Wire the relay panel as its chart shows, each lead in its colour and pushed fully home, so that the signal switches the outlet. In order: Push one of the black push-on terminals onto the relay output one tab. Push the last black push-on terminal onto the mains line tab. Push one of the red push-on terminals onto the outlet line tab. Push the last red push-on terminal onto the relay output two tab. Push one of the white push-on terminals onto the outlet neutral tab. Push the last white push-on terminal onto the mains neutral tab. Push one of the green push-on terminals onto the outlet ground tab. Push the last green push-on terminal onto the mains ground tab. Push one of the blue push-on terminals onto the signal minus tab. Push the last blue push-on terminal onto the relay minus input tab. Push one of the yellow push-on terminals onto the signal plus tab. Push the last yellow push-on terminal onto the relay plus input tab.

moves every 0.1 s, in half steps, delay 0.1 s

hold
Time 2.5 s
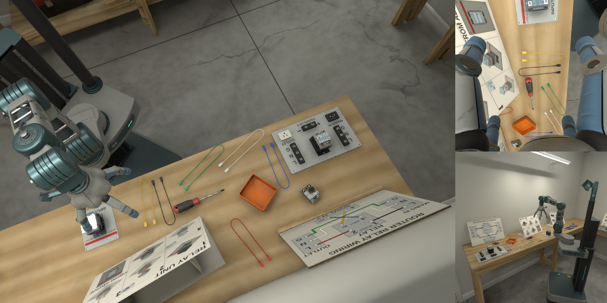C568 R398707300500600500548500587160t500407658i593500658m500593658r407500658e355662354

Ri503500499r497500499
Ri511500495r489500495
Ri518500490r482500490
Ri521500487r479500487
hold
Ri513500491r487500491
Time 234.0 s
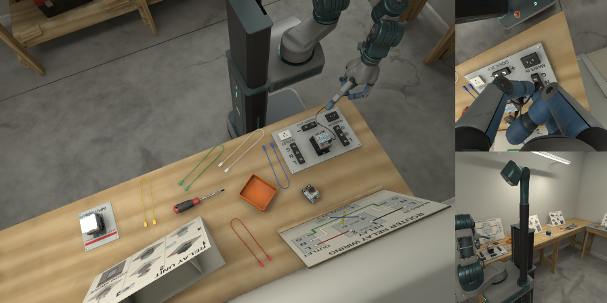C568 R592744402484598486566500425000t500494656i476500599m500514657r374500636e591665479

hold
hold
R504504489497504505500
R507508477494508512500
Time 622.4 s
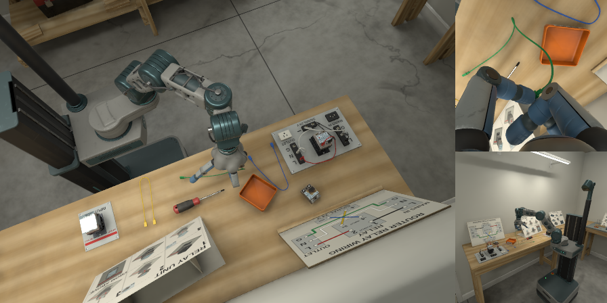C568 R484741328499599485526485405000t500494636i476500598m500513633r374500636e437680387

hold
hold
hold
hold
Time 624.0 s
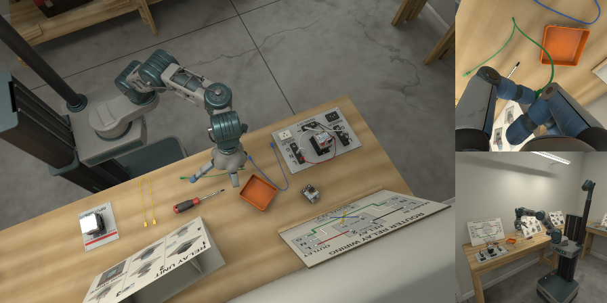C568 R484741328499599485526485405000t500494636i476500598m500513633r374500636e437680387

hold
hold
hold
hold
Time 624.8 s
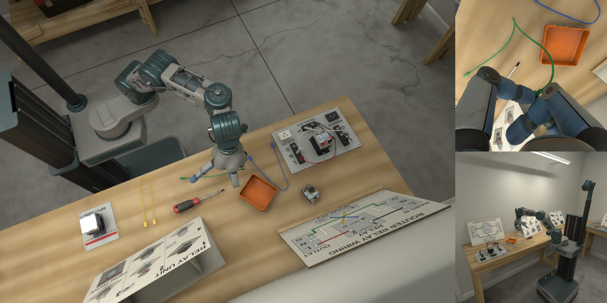C568 R484741328499599485526485405000t500494636i476500598m500513633r374500636e437680387

hold
hold
R501502507497500492500
R500506516493500485500
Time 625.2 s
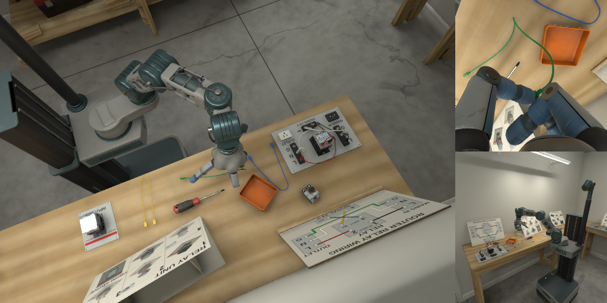C568 R484741328499599485526485405000t500494636i476500598m500513633r374500636e437680387

R494508525491498479500
R493510523490498475500e420550538
R492512522489500473500e409534534
R492514529489502470500e401510533
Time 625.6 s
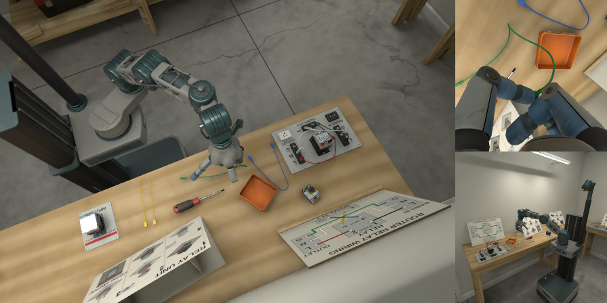C568 R484743332512597479524477406000t500494636i476500598m500513633r374500636e426689395

R492520545490508465500e388478543
R489524557493518459500e383456549
R484524569500532464500e413446551
R483524575507544474500e443450553
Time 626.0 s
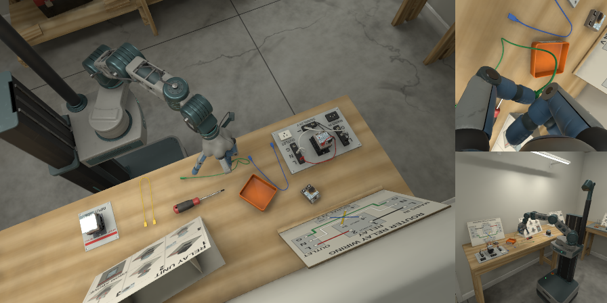C568 R483747341533590471511466407000t500494636i476500598m500513633r374500636e405686404

R484526576514550479500e466456550
R481528579516552482500e477460549
R476530576520552484500e482466542
R477536574522548485500e486472537
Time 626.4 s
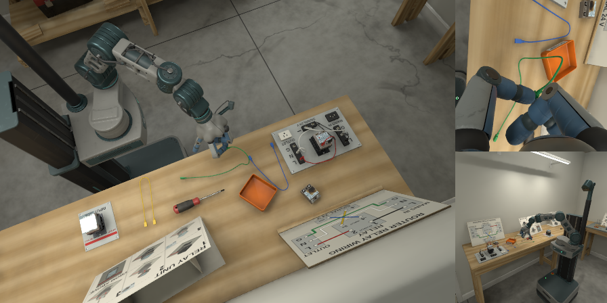C568 R480752356538586466473475407000t500494636i476500598m500513633r374500636e395677414

R476540573523544487500e489476532
R475542571523544487500
R475546566521544488500
R476552557518544491500
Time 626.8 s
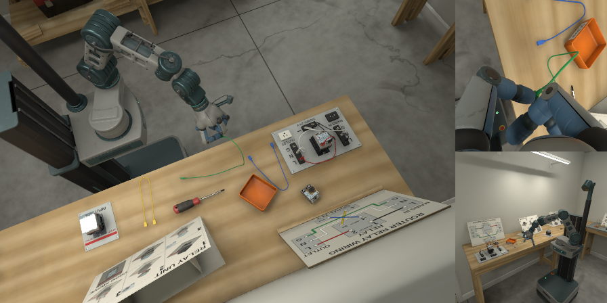C568 R474760372536588467441494419000t500494636i476500598m500513633r374500636e392672421

R481558546512544496500
R485560535506544498500
R488562527502542496500
R490562523496540495500
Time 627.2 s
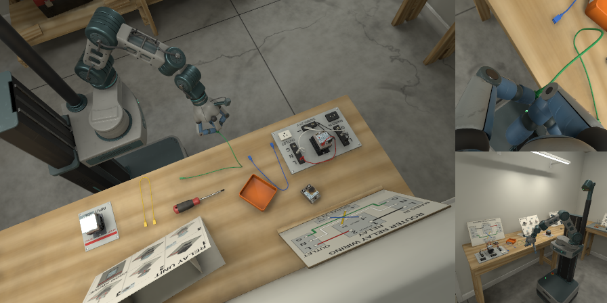C568 R470772382529589465419504442000t500494636i476500598m500513633r374500636e395674425

R494558515492534496500
R499552508489526499500
R502550499484518500500e539548520
R502548496483512501500e533554519
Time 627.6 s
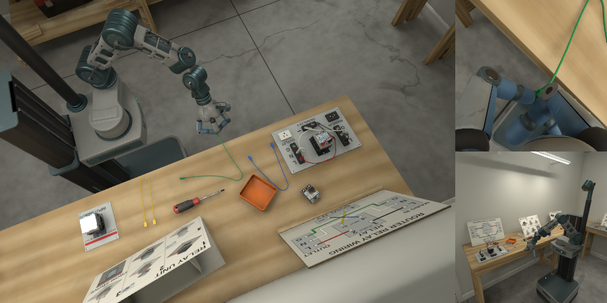C568 R468784385522586455407504464000t500494636i476500598m500513633r374500636e404681429

R502544496484510500500
R505538496484508500500
R503528495488506502500
R500518497493504501500
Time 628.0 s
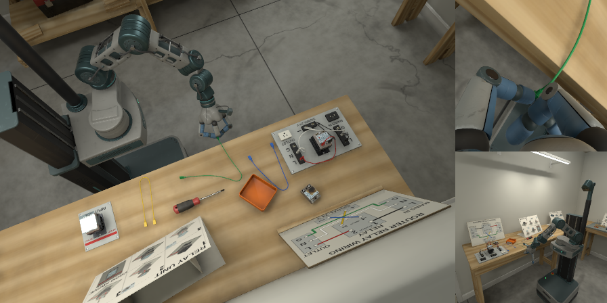C568 R469793384517581443404501472000t500494636i476500598m500513633r374500636e411691433

hold
hold
hold
hold
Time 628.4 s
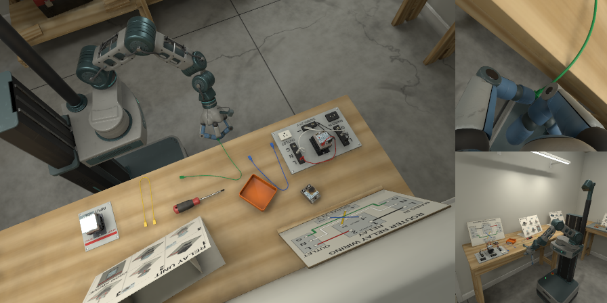C568 R469795383516579441404500474000t500494636i476500598m500513633r374500636e413693434

hold
hold
hold
hold
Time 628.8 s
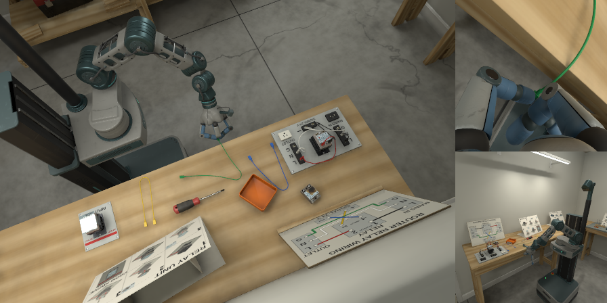C568 R469795383516579441404499473000t500494636i476500598m500513633r374500636e413693434

hold
hold
hold
hold
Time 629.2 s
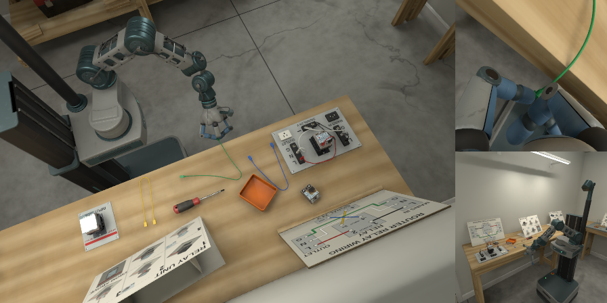C568 R469795383516579441404499473000t500494636i476500598m500513633r374500636e413693434

hold
hold
hold
hold
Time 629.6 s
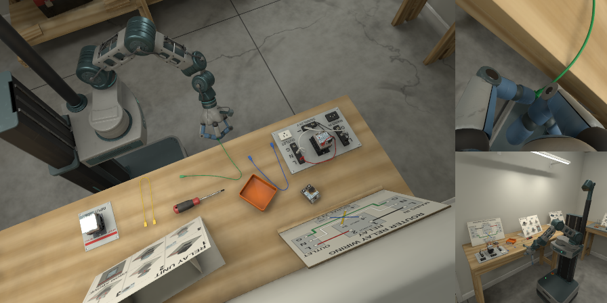C568 R469795383516579441404499473000t500494636i476500598m500513633r374500636e413693434

hold
hold
Rt500495506m500504500
Rt500493506m500506504
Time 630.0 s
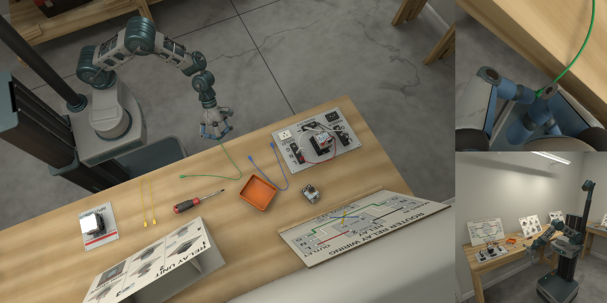C568 R469795383516579441404499473000t500494636i476500598m500513633r374500636e413693434

Rt500492507
Rt500495505m500497501
Rt500498504m500497501
Rt500499504m500497501
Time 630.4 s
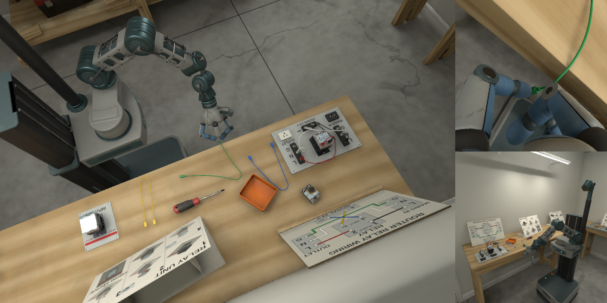C568 R469795383516579441404499473012t500487643i476500598m500517636r374500636e413693434

Rt500499504m500497501
Rt500497504m500497501
Rt500496504
Rt500496504m500497501
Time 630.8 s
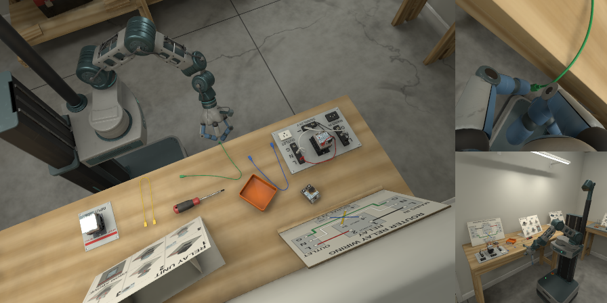C568 R469795383516579441404499473009t500485648i476500598m500513637r374500636e413693434

Rt500496504m500497501
Rt500496504m500497501
Rt500496503m500498501
Rt500495504m500500502
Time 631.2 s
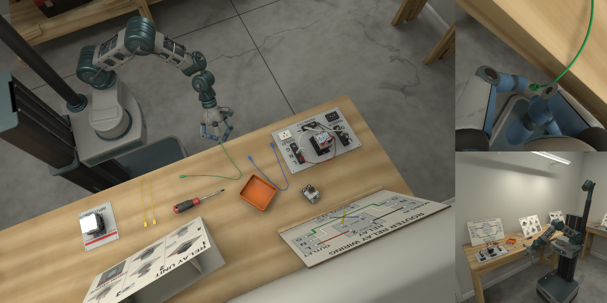C568 R469795383516579441404499473011t500479653i476500598m500509638r374500636e413693434

R499494506t500496503m500501502
R497484512t500497502m500501502
R495470519497494500500m500501503
R493456521496482501500m500501502
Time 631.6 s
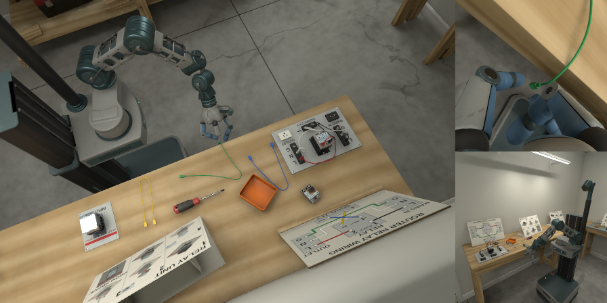C568 R469794384516579441404499473016t500474657i476500598m500510640r374500636e412692434

R493448513492466503500m500502502
R495444507487452506500m500502502
R498454501480442513500m500502502
R499464498475438523500m500502502
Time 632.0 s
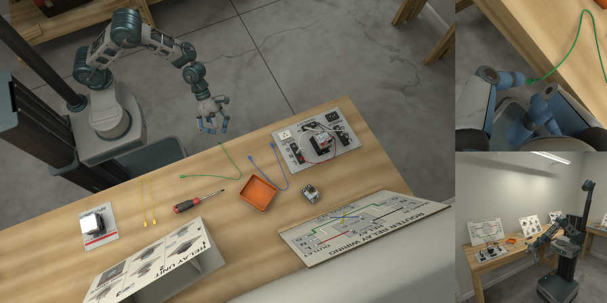C568 R468784387528576441412495452018t500474657i476500598m500511642r374500636e402685435

R499480496472440535500m500501502
R499490496469442545500m500501502
R502498496470442549500m500501502e504502499
R502500496469442551500m500502502
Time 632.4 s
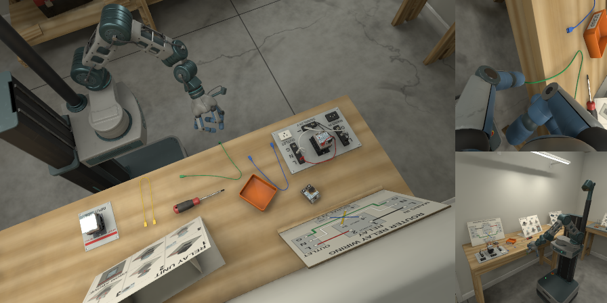C568 R468778387537572441445466424020t500474657i476500598m500513645r374500636e398680435

R500500497469442551500m500502502
R500500497471442551500m500502502
R502500496471442551500m500502502
R502500496471440551500m500502502
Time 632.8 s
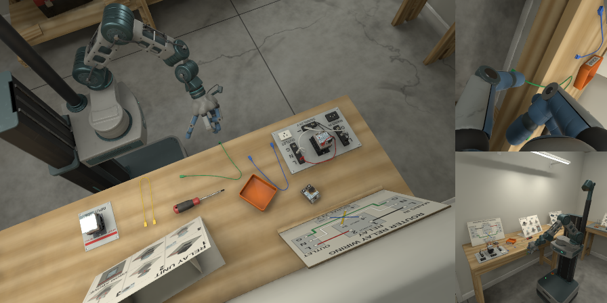C568 R468778386535572441498437422022t500474657i476500598m500515647r374500636e399680435

R500500497470440552500m500502502
R500500497471442554500m500502502e503504500
R502500496473442552500m500502502
R499504496474442554500m500502502
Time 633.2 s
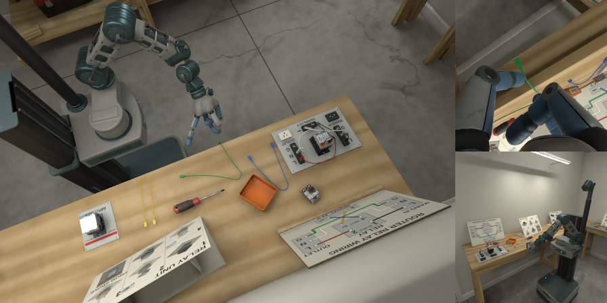C568 R468778386533573440553433448024t500474657i476500598m500517649r374500636e401680435

R502514496475446558500m500502502
R503524498479450563500m500502502
R503536498485456568500m500502502
R503544498489462570500m500502502
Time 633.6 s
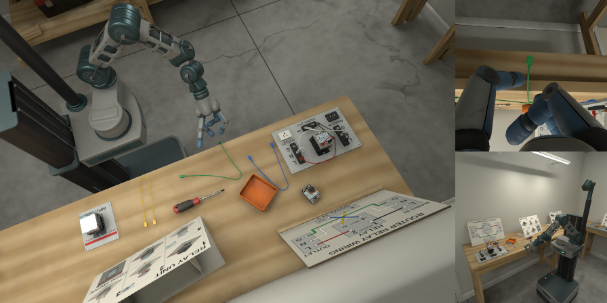C568 R468781385526575439590458488026t500474657i476500598m500519651r374500636e406681435

R503540498492472557500m500502502
R503528498497480538500m500502502
R502512499499490518500m500502502
Rm500502502
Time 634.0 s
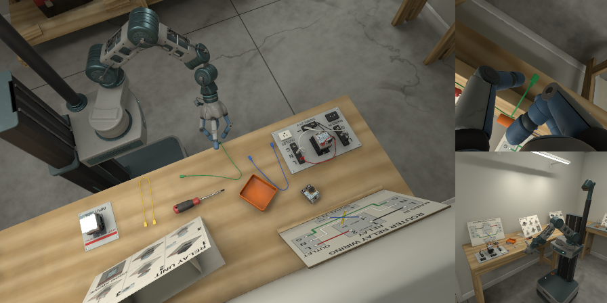C568 R468789384508578438599498511029t500474657i476500598m500522654r374500636e418687436

Rm500502502
R500500500500500500500m500503502
hold
Rm500502501
R499502498
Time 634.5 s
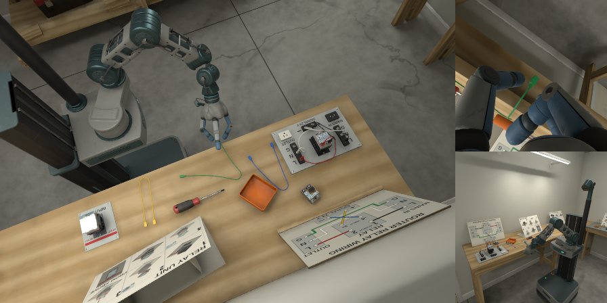C568 R468789384507578438599500512032t500474657i476500598m500525657r374500636e419687436

R500504497
R501506494499498498500
R503508490
R503510488499498498500
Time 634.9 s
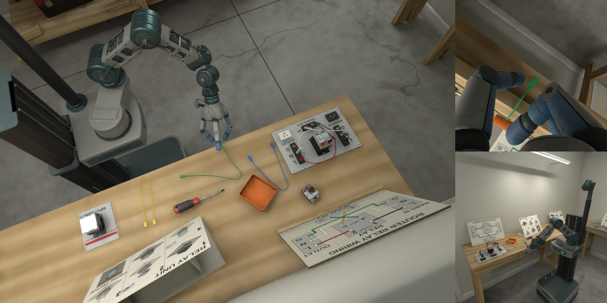C568 R469790384508578438599500513033t500474657i476500598m500526657r374500636e419688436

R504510486499498498500
R504508489499496498500
R501506492
R501504494
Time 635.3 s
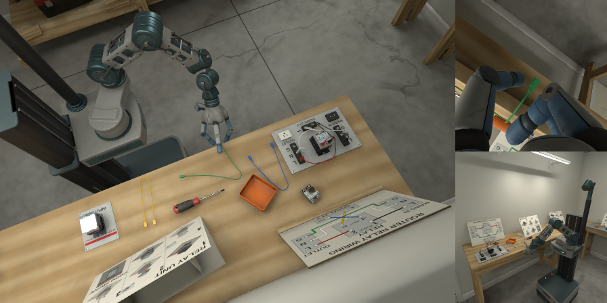C568 R469792381510578438599499515033t500474657i476500598m500526657r374500636e421689434

hold
hold
hold
Rt500509502m500494501
Rm500493500
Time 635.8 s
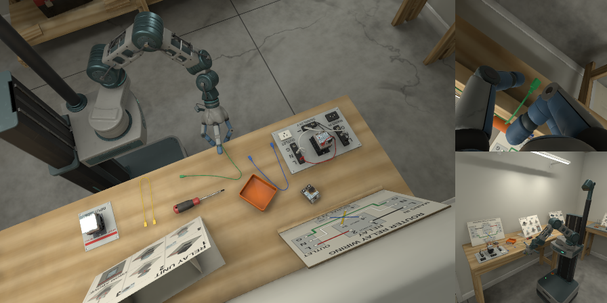C568 R469793381510578438599499515033t500474657i476500598m500526657r374500636e421689434

Rt500509501m500492499
Rt500511498m500490497
Rm500490497
Rm500490497
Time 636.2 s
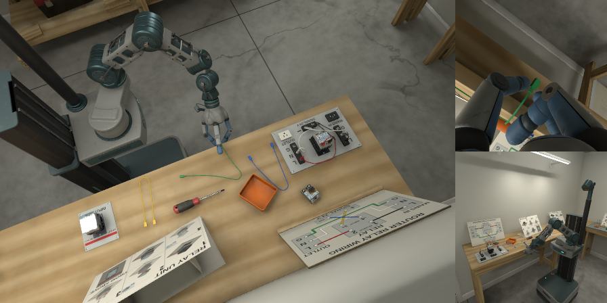C568 R469793381510578438599499515010t500487658i476500598m500516656r374500636e421689434

Rm500490497
Rm500490496
Rt500503499m500489495
Rt500505498
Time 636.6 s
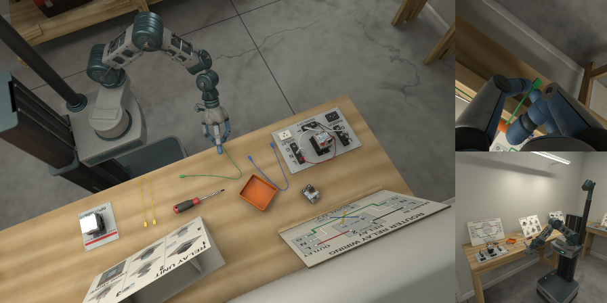C568 R469793381510578438599499515002t500488658i476500598m500509655r374500636e421689434

Rt500507498
Rt500510496
Rt500512495
R500496500
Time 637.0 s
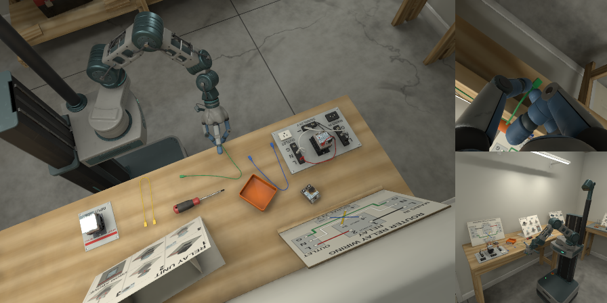C568 R469793381510578438599499515001t500489659i476500598m500509655r374500636e421689434

R500490503
R497478505
R496462508
R498448507
